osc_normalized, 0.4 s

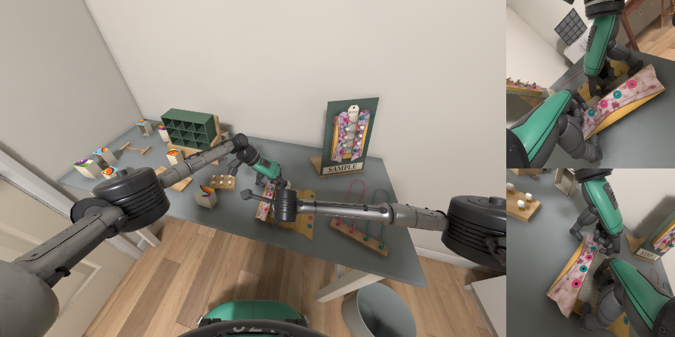R 413 -86 3, -7 3 -100, 95 -32 -7, 31, tips 15 14 108, 16 79 108, 6 43 74, -10 40 66, -21 39 59. L 519 -71 13, -2 -16 -99, 30 94 -16, 32, tips 16 -14 108, 16 -79 109, 6 -43 74, -10 -40 66, -21 -39 59. Base. Head 0 41. Camera 117 0 537, 69 0 -72, 0 -100 0

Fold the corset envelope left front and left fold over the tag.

[0.000, 0.000, 0.000, 0.000, 0.000, 0.000, 0.24, 0.000, 0.000, 0.000, 0.000, 0.000, 0.000, 0.000, 0.000, 0.000, 0.000, 0.000, 0.000, 0.000, 0.000, 0.000, -0.009, -0.028, -0.009, 0.000, 0.000, 0.000, 0.34, 0.000, 0.000, 0.000, 0.000, 0.000, 0.000, 0.000, 0.000, 0.000, 0.000, 0.000, 0.000, 0.000, 0.000, 0.000, 0.000, 0.000, 0.000, 0.000, 0.000]
